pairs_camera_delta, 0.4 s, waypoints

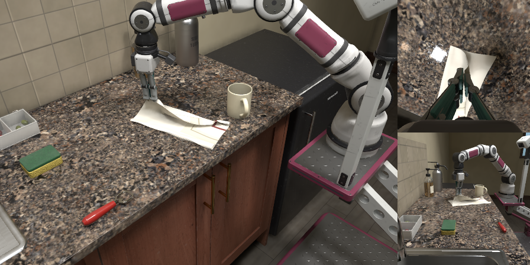R -153 -122 1127, 0 80 60, 21 -59 78, 2. Camera 669, -1 -80 -60

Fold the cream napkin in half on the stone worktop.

position x=-2 y=-10 z=+48 rotation rx=+0.2 ry=+8.9 rz=+6.8 grip=-2
